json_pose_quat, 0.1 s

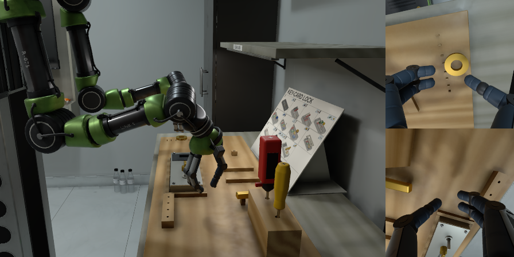R 516 -272 93, 0 0 -100, -91 -42 0, 28, tips 0 -23 145, 12 22 147, -12 22 146. L 465 360 59, 0 -1 -100, 26 97 -1, 46, tips 0 32 129, 12 -30 131, -12 -31 131. Base. Camera 439 -1056 465, 5 96 -27, 100 -5 0
{"right": {"position": [0.516, -0.272, 0.093], "rotation": [0.000, -0.843, 0.538, 0.000], "gripper": 0.028, "thumb": [0.000, -0.023, 0.145], "index": [0.012, 0.022, 0.147], "middle": [-0.012, 0.022, 0.146]}, "left": {"position": [0.465, 0.360, 0.059], "rotation": [0.001, -0.131, -0.991, 0.004], "gripper": 0.046, "thumb": [0.000, 0.032, 0.129], "index": [0.012, -0.030, 0.131], "middle": [-0.012, -0.031, 0.131]}, "base": [0.000, 0.000, 0.000]}

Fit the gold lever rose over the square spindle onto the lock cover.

{"right": {"position": [0.515, -0.272, 0.093], "thumb": [0.000, -0.023, 0.146], "index": [0.012, 0.023, 0.147], "middle": [-0.012, 0.022, 0.147]}, "left": {"position": [0.464, 0.375, 0.051], "rotation": [-0.003, -0.109, -0.994, 0.003], "thumb": [0.000, 0.032, 0.130], "index": [0.012, -0.031, 0.131]}, "base": [0.000, 0.000, 0.001]}
